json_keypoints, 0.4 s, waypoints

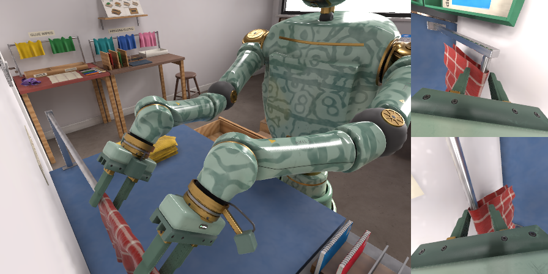R 780 -84 1004, 71 3 -70, -70 5 -71, 41. L 787 124 1010, 71 -12 -70, 70 -4 71, 41. Base. Camera 869 353 1376, -57 -66 -50, -74 67 -4
{"right": {"points": [694.4, -87.8, 1088.7, 801.2, -85.2, 1026.0, 757.9, -82.4, 982.5]}, "left": {"points": [702.8, 138.5, 1093.7, 808.8, 122.6, 1031.8, 766.2, 125.3, 988.1]}, "base": [0.0, 0.0, 0.000]}

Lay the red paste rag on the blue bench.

{"right": {"points": [695.9, -88.8, 1086.7, 802.8, -86.2, 1024.2, 759.6, -83.4, 980.6]}, "left": {"points": [704.2, 138.4, 1091.6, 810.4, 122.6, 1030.0, 767.9, 125.3, 986.2]}, "base": [0.1, 0.1, 0.001]}
